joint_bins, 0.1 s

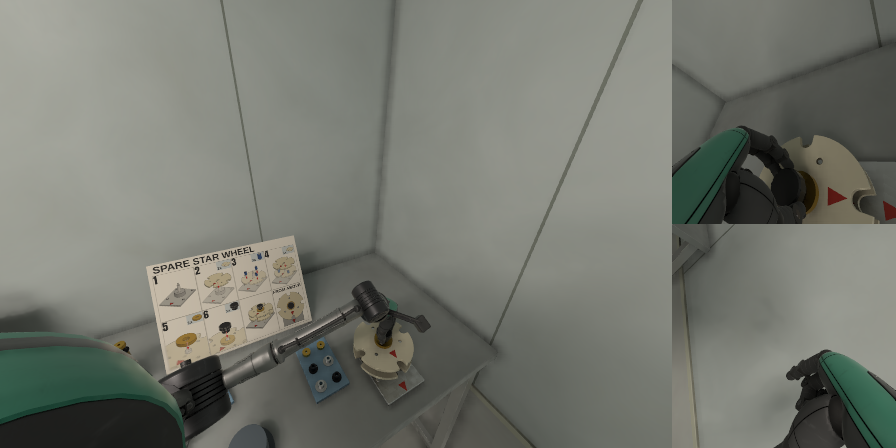R joints -30 23 78 130 68 -87 -45, 211 -566 1134, 17 -33 -93, 98 15 13, 64, tips 15 -7 124, 15 101 125, 6 44 74, -10 41 66, -21 39 60. L joints 28 27 -38 100 15 -75 38, 521 127 959, 0 0 -100, -100 2 0, 34, tips 17 -22 124, 24 -71 125, 6 -72 125, -10 -40 58, -21 -40 53. Torso joints 396. Base. Head 28 25. Camera 86 43 1488, 80 42 -43, 47 -88 -1

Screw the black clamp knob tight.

128 128 128 128 128 128 128 171 128 128 128 128 128 128 128 128 128 128 128 128 128 128 128 133 136 127 121 164 141 83 52 128 131 129 128 126 128 128 126 128 128 128 128 128 128 128 128 128 128 128 128 128
